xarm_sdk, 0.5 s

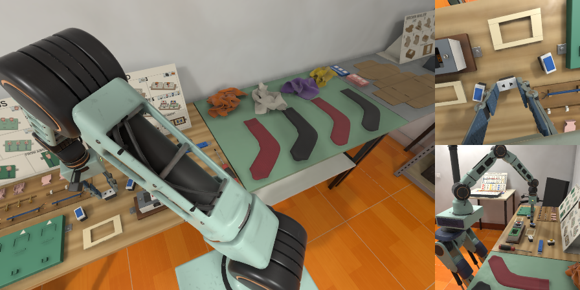R 449 346 58, 1 0 -100, -14 99 0, 43. Base. Camera -8 106 687, 60 -25 -76, -38 -93 0
arm.set_servo_cartesian([448.7, 346.4, 58.1, -179.9, 0.3, -172.0])
arm.set_gripper_position(262)
base.move(0.0, 0.0, 0.0)

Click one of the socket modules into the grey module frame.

arm.set_servo_cartesian([418.1, 296.6, 122.9, -179.8, 0.1, -139.6])
arm.set_gripper_position(206)
base.move(-0.1, 0.0, 0.0)
